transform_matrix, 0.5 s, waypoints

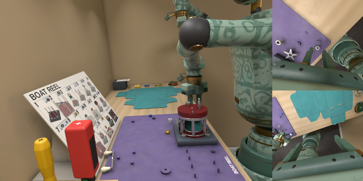R 391 -238 371, 0 0 -100, 0 -100 0, 110. L 359 76 51, 0 0 -100, -86 -52 0, 32. Base. Camera 446 907 358, 21 -95 -24, -98 -19 -10
right matrix: 1.000 0.000 -0.002 0.391 0.000 -1.000 0.001 -0.238 -0.002 -0.001 -1.000 0.371; gripper: 0.110
left matrix: 0.515 -0.857 0.001 0.359 -0.857 -0.515 0.002 0.076 -0.001 -0.002 -1.000 0.051; gripper: 0.032
base: 0.000 0.000 0.000

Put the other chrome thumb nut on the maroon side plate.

left matrix: 0.513 -0.859 0.000 0.360 -0.859 -0.513 -0.003 0.073 0.002 0.002 -1.000 0.022
